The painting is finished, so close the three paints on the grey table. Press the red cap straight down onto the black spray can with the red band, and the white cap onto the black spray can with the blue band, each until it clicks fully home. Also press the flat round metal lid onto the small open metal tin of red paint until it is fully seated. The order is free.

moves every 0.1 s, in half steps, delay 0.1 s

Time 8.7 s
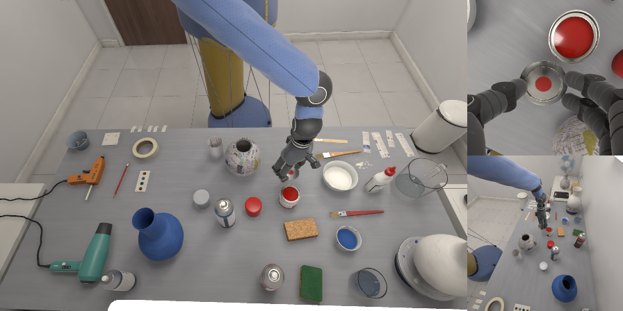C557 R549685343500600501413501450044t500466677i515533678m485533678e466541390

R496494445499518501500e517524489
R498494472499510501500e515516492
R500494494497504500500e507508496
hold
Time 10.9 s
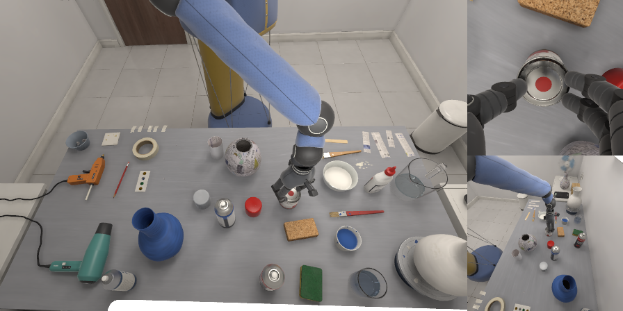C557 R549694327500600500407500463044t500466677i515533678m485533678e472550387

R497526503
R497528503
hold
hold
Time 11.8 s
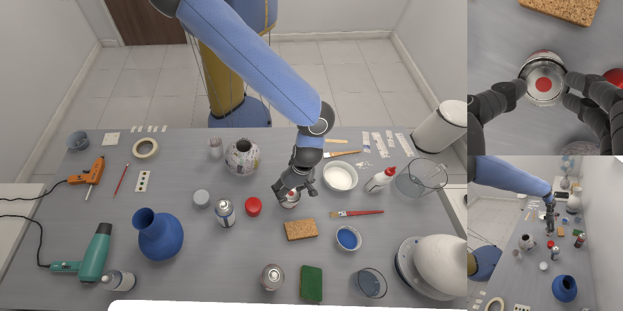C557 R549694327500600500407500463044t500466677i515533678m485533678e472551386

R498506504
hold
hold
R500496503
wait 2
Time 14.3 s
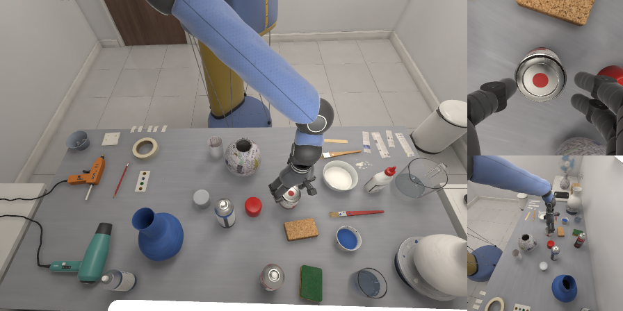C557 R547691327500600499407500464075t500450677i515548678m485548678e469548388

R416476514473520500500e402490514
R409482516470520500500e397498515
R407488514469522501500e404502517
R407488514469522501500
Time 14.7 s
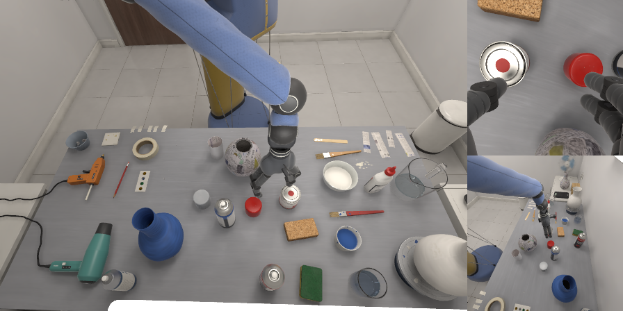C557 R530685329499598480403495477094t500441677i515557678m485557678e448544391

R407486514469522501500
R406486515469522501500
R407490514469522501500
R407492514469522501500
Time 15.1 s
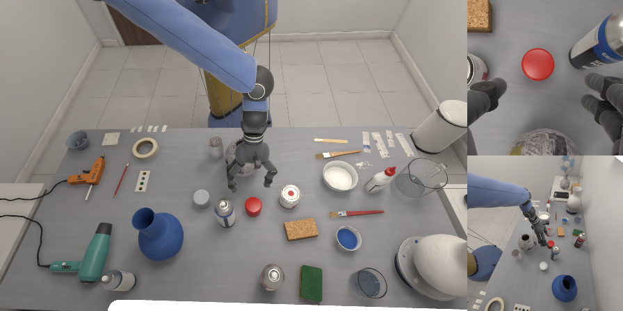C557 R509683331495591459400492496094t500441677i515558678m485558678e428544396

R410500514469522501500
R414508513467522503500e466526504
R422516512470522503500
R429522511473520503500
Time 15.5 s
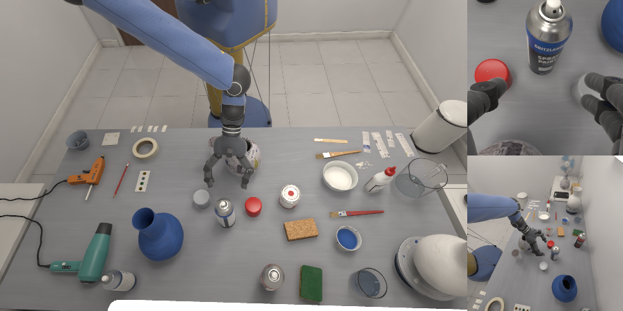C557 R489683333487579440401494514094t500441677i515558678m485558678e415548400

R433530510473520503500
R439536510474518502500
R446538509477516502500
R456534508480514502500
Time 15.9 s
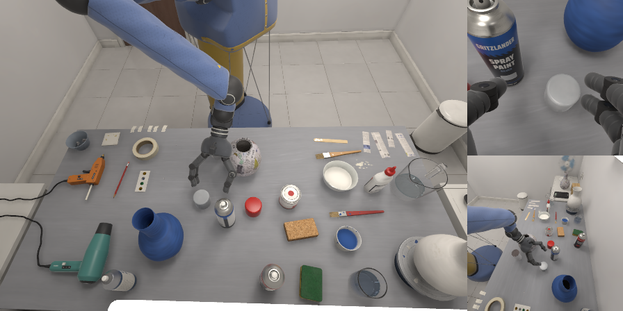C557 R474690334477567429404498529094t500441677i515558678m485558678e417552397

R473522506487510501500
R490506504
hold
R500496503499500501500
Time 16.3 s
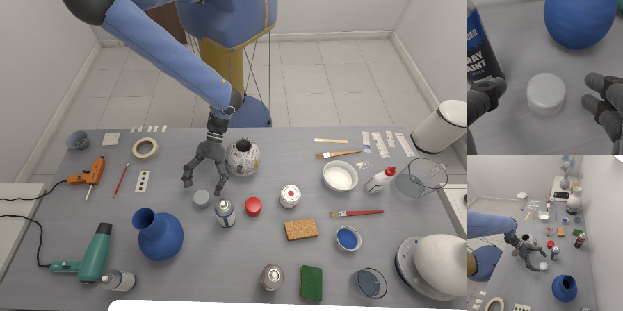C557 R467695335472559425406501535094t500441677i515558678m485558678e424556393

hold
Rt500502500i500498500m500498500
R497512500t500505500i500495500m500495500
R493534493t500505500
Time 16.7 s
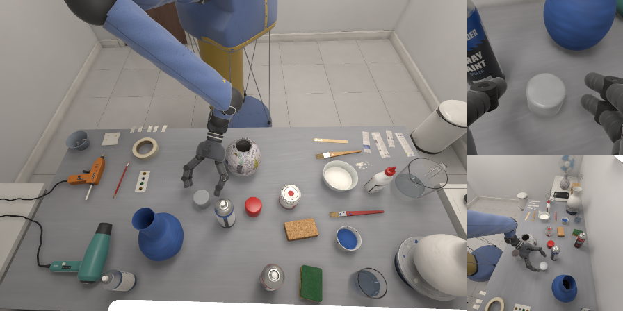C557 R467695335472559424406500535094t500441677i515557678m485557678e425556393

R492548488i500495500m500495500e498540489
R493548490t500504500i500495500m500495500e498542489
R493540493t500504500i500495500m500495500
R493532493t500504500i500495500m500495500
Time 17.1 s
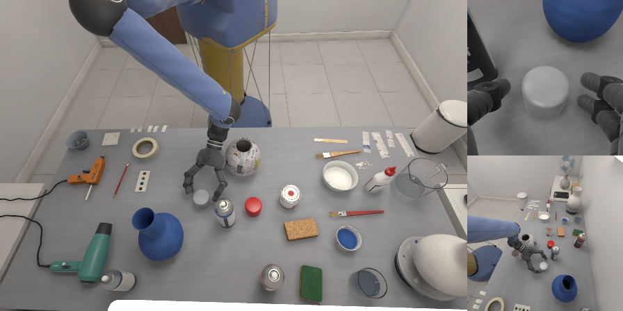C557 R465705332471559424407500536083t500446677i515552678m485552678e427562390

R496520496t500505500i500495500m500495500
Rt500505500i500495500m500495500
Rt500505500i500495500m500495500
Rt500505500i500495500m500495500
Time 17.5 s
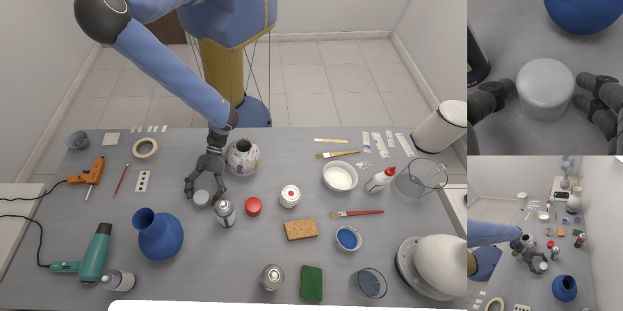C557 R464710330472559424406500535070t500452677i515545678m485545678e427565389

Rt500505500i500495500m500495500
Rt500505500i500495500m500495500
Rt500505500i500495500m500495500
Rt500507499m500495499
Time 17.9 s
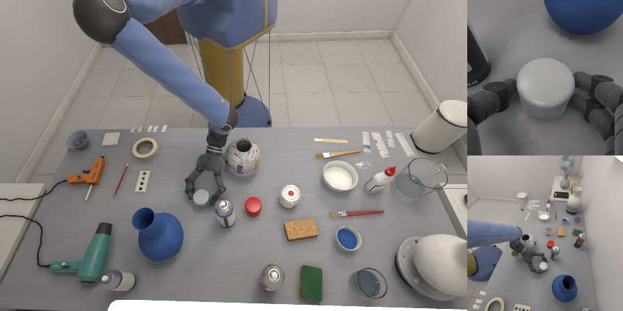C557 R464710330472559424406500535061t500457677i515540678m485540678e427565389

Rt500518496i500488498m500487497
Rt500528492i500480495m500479495
Rt500529492i500478495m500478495
Rt500530491i500477494m500476494
hold
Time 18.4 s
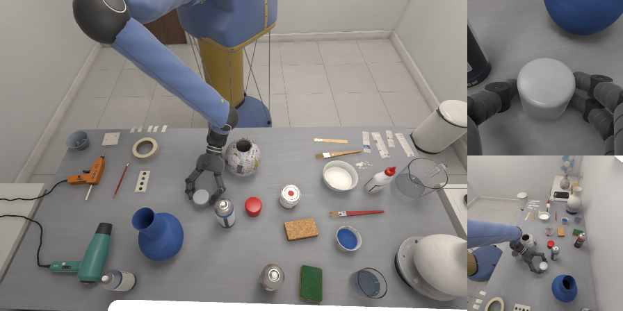C557 R464710330472559424406500535058t500459676i515540678m485540678e427565389

hold
R500470503
R501440501
R504422502
R507414499500498500500
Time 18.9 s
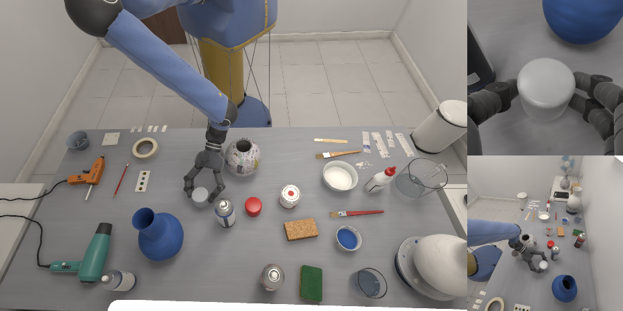C557 R465702330472559424406501535058t500459676i515540678m485540678e424562392

R509406495e449466533
R509402495499496501500e436482537
R512400492499496501500e442480537
R513398491499496501500e456472535
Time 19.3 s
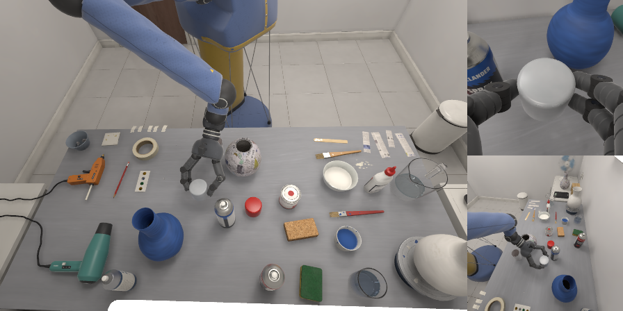C557 R466682329474559424405501532058t500459676i515540678m485540678e412554399

R524400481499494501500
R535410473499494501500
R546434464499496501500
R551458459499496501500
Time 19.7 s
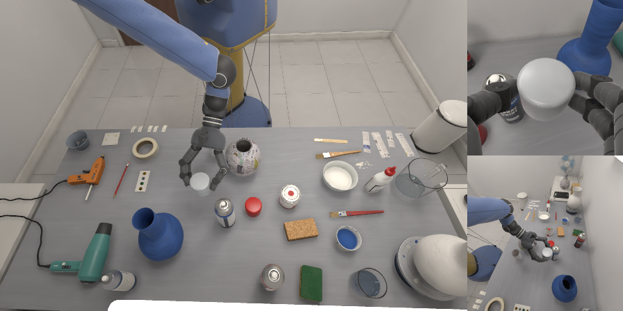C557 R473663324478559422404501528058t500459676i515540678m485540678e406546406

R554482456500496500500
R553496457500494500500
R549506461
R541508471
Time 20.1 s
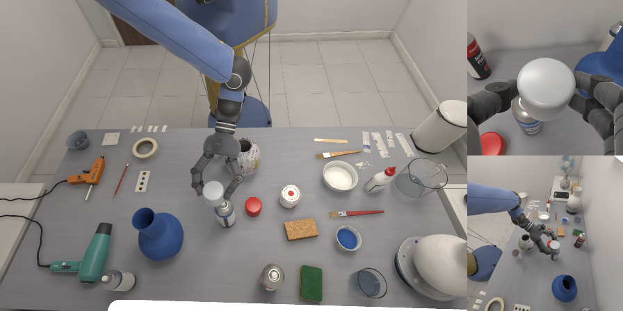C557 R484660314479559422403500525058t500459676i515540678m485540678e417541402

R525504486
hold
hold
hold
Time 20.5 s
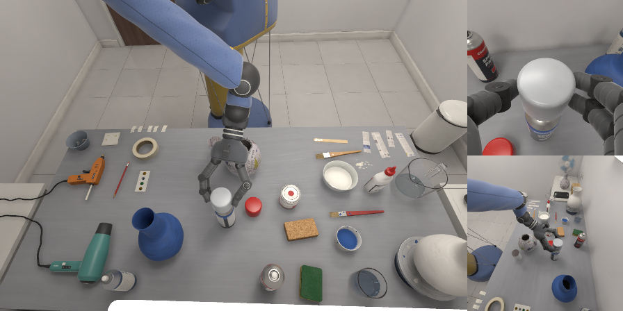C557 R489661310480559422403500525058t500459676i515540678m485540678e424540400

R501496501500498500500
hold
R500508506
R501530510e502526487
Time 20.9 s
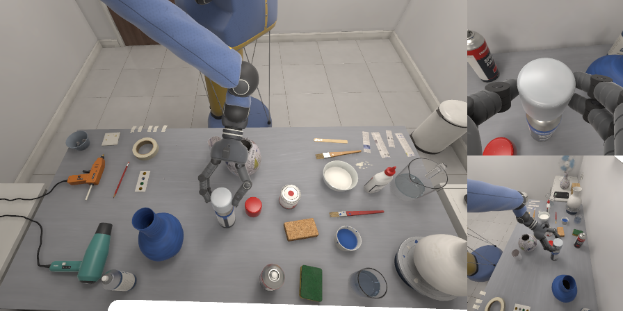C557 R489662310481559422403500524058t500459676i515540678m485540678e423541400

R501544510
R500542506
R501528504
R501518504
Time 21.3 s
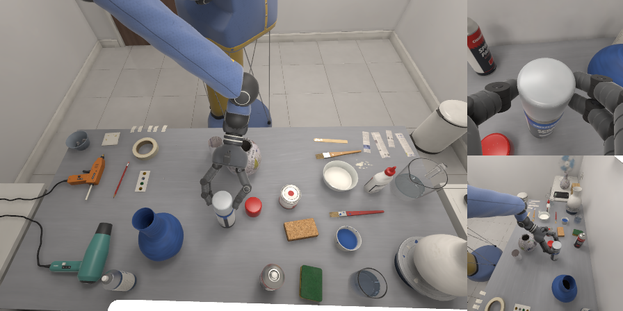C557 R489671311480559422403500524058t500459676i515540678m485540678e426545397

R501512504
R501510504
R500512503
R500516503
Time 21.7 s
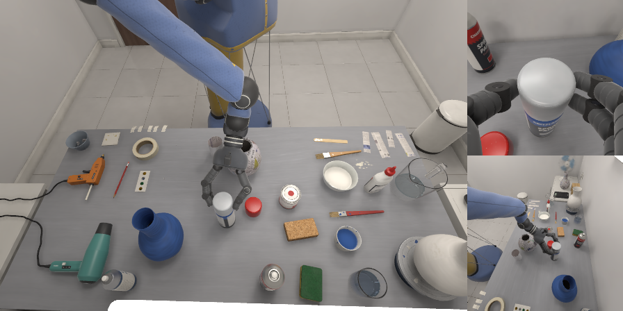C557 R489673311481558421403500524057t500460676i515540678m485540678e427546396

R500518503501500499500
R500522503
hold
hold
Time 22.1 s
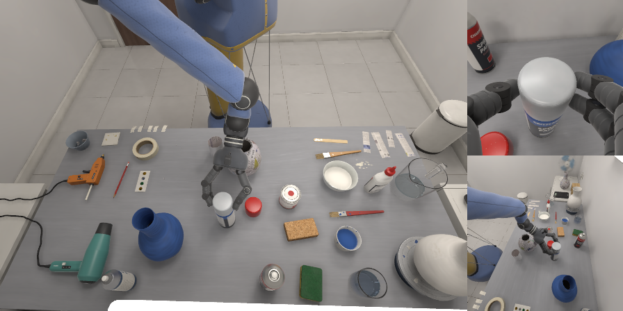C557 R489674311480558421403500524057t500460676i515540678m485540678e428547395

hold
R497512503
R497506503
R500502503
R500500503
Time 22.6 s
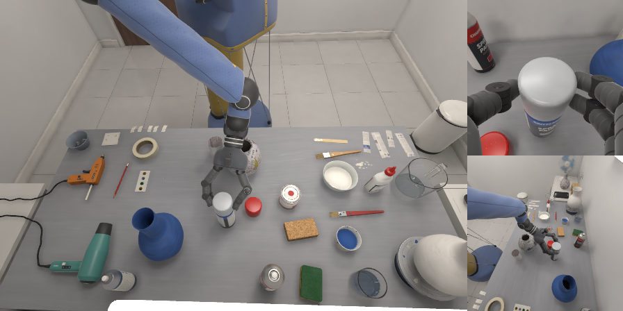C557 R489674311480558421403500524057t500460676i515541678m485540678e428546395

hold
hold
R500496503
hold
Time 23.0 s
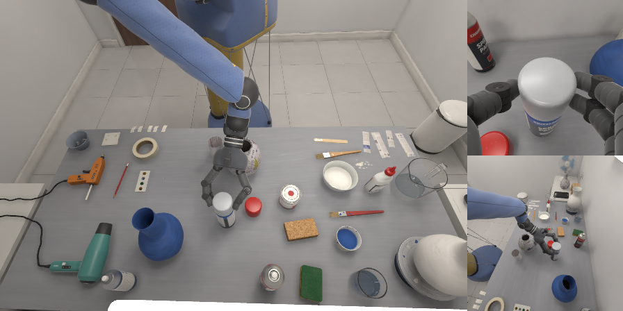C557 R489674311481559422403500524057t500460676i515540678m485540678e427546396

R500496503
hold
Rt500526493i500479495m500478495
Rt500512498i500490499m500490499
Rt500499500i500501500m500501500
Rt500498500i500502500m500502500
Rt500498500i500503500m500503500
Rt500497500i500504500m500504500
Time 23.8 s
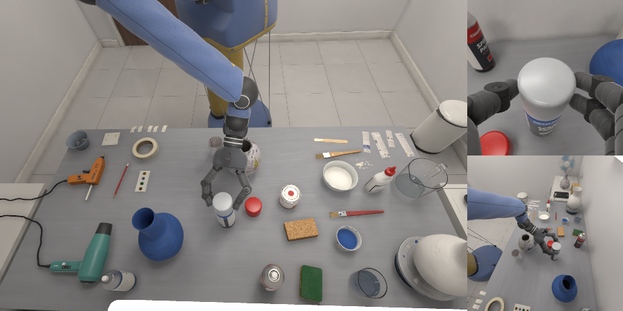C557 R489673311481559422403500524062t500458676i515542678m485542678e427546396

Rt500494500i500505500m500505500
Ri500503500m500503500
Ri500502500m500502500
R501496504
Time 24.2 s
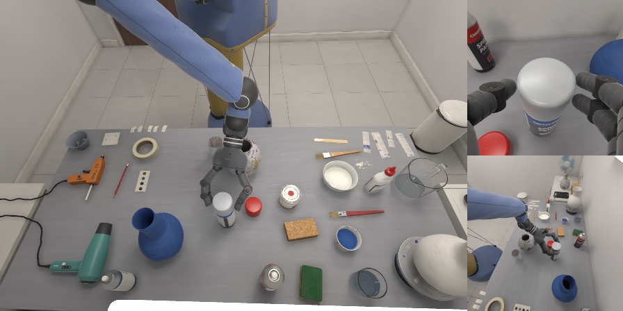C557 R489673311481559422403500524072t500452676i515546678m485546678e427546396

hold
hold
R506478522t500498500i500502500m500502500
R512462540t500490500i500510500m500510500
R526468549503502500500t500489500i500511500m500511500
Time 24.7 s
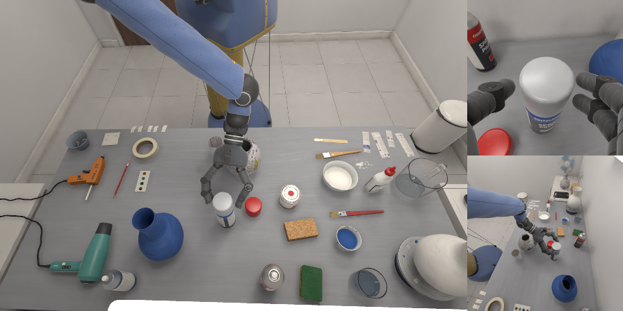C557 R490671314481559422403500524074t500451676i515548678m485548678e427545397

R537488547507506499500
R549522533509510498500
R556552520511512498500
R556564514513512496500e591532466
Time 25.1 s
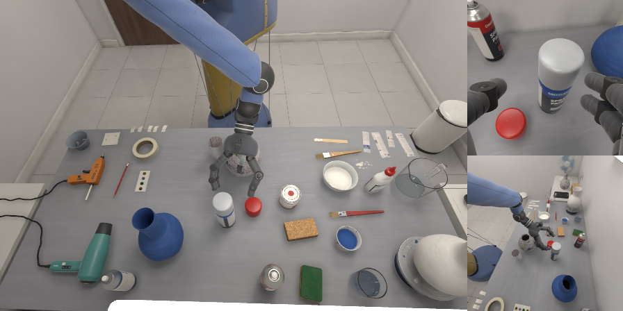C557 R500674323478564427404500530094t500441676i515558678m485557678e444541393

R556562514512512495500e578536470
R554560515512512495500e573538474
R553558517513510496500
R546552515513508496500
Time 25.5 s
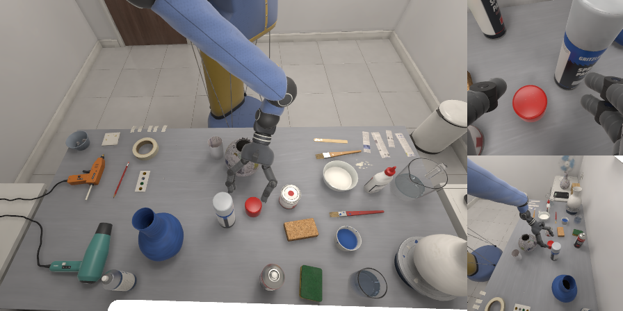C557 R511687325474570434407500537094t500441676i515558678m485558678e457546389

R536538510509508495500
R521520505
R507504505
hold
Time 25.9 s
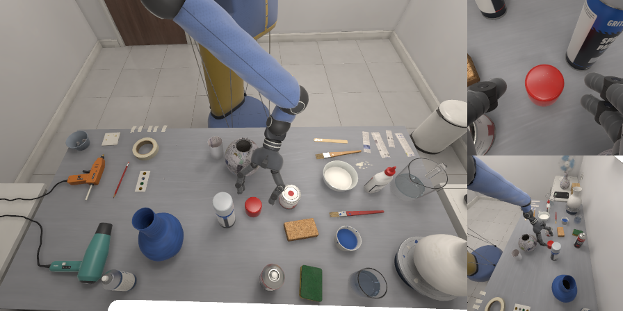C557 R517695326472574439409500542094t500441676i515558678m485558678e468551387

hold
hold
hold
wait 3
R495518494t500506500i500495500m500495500
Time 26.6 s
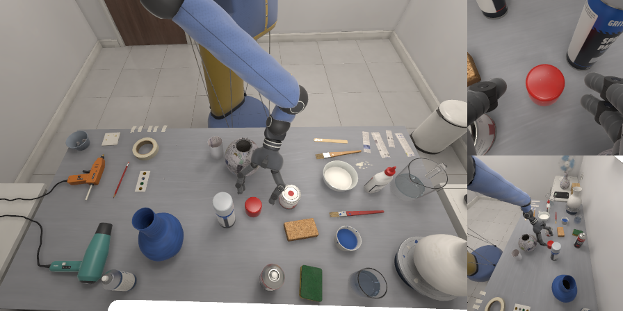C557 R517695326473574439409501541094t500441676i515558678m485558678e468551387

R489542485
R489550483i500495500m500495500
R492546485500500500500t500505500i500495500m500495500e506542486
R493538490t500505500i500495500m500495500e502538487
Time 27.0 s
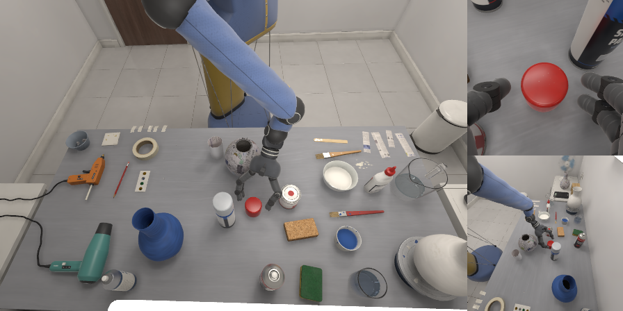C557 R516704323472574439409500542084t500446676i515553678m485553678e469555385

R493530493t500505500i500495500m500495500
R496516496t500505500i500495500m500495500
Rt500505500i500495500m500495500
Rt500505500i500495500m500495500
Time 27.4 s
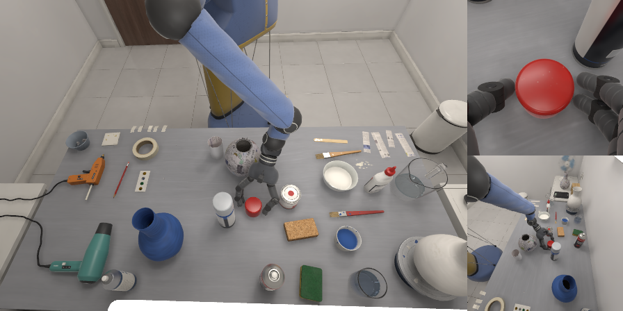C557 R515710321472574439409500541072t500452676i515547678m485547678e470561383

Rt500505500i500495500m500495500
Rt500505500i500495500m500495500
Rt500504500i500495500m500495500
Rt500499500i500495500m500499500
Rt500504500i500497500m500497500
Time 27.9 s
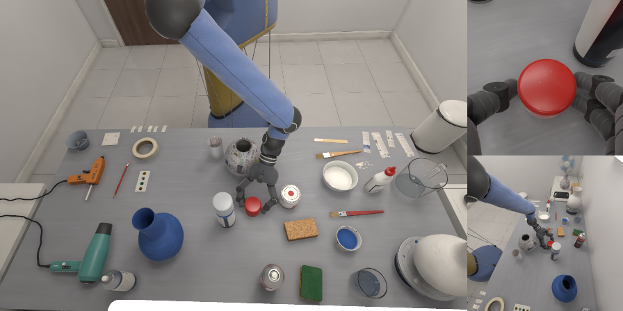C557 R515710321473574439409500541061t500458676i515541678m485542678e470561383

Rt500516497i500489498m500489498
Rt500527493i500482496m500481496
Rt500529492i500479495m500478495
Rt500529492i500477495m500476495
hold
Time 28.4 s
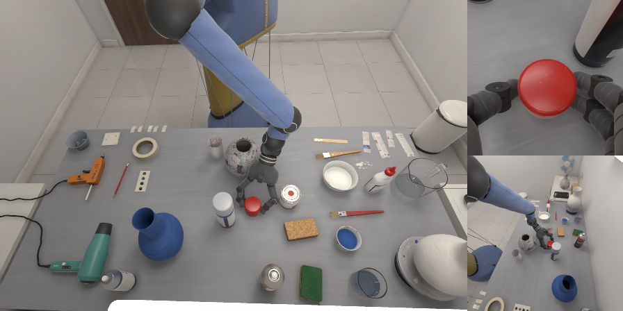C557 R515710321473574439409500541058t500460676i515540678m485541678e470561383

hold
hold
hold
R501496504
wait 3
R501468501
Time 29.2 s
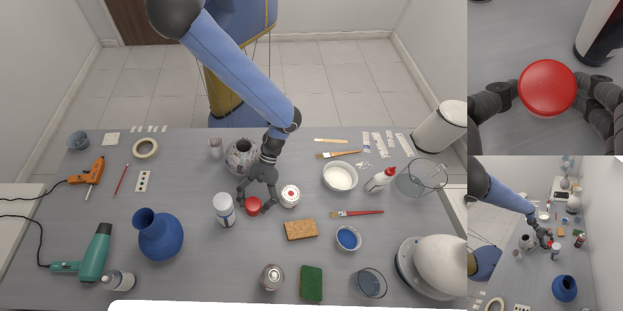C557 R515710321473574439409500541057t500460676i515540678m485541678e470561383

R503440497
R510422488500496500500
R518416475500492500500e474466513
R527412462500490500500e477468513
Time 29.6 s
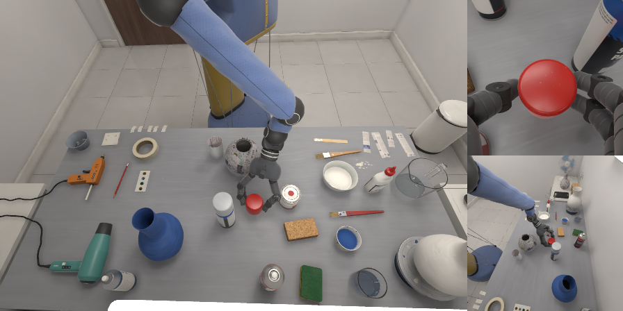C557 R516697319474574438408501539057t500460676i515540678m485541678e467554385

R533414451500488500500e484470512
R536412448499486501500e487470512
R535412449499486501500e490472512
R532414446500486500500e487476512
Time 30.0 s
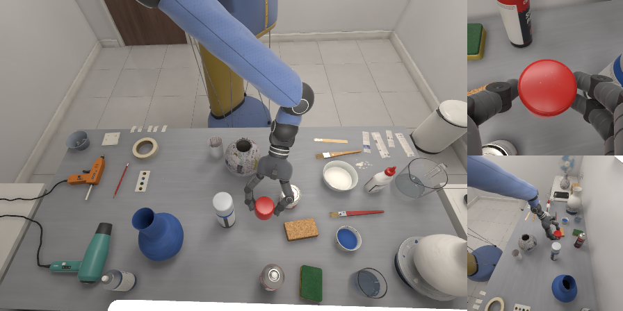C557 R524679308480574436405500530057t500460676i515540678m485541678e462546389

R528418439500486500500e487482509
R523428430499486499500
R516442423499484499500
R505458422499484499500
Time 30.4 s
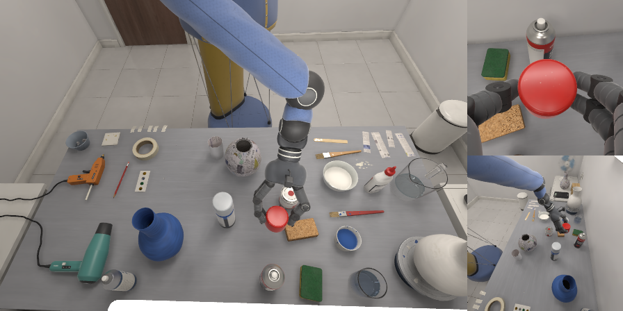C557 R530663293486574434402500520057t500460676i515540678m485541678e460540391

R498472426499486499500
R489486429499488499500
R485496427499488499500
R481504428499488499500e494538484
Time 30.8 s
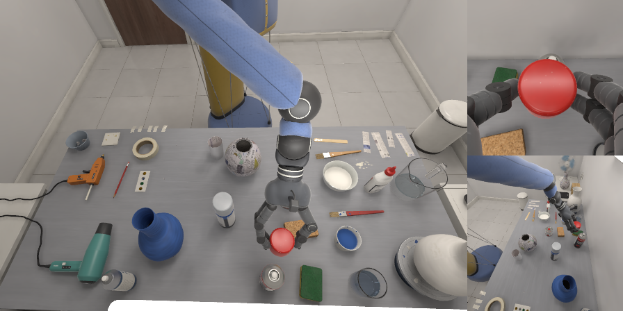C557 R529658276493574434401500510057t500460676i515540678m485541678e458541391

R478508431499490499500e495540483
R480512440499490499500e499538484
R484510453497492500500e503534486
R488504475497496500500
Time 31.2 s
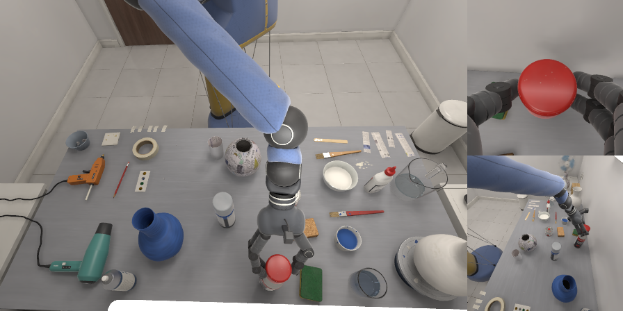C557 R526660261498575433400500503057t500460676i515540678m485541678e457546389

hold
hold
hold
hold
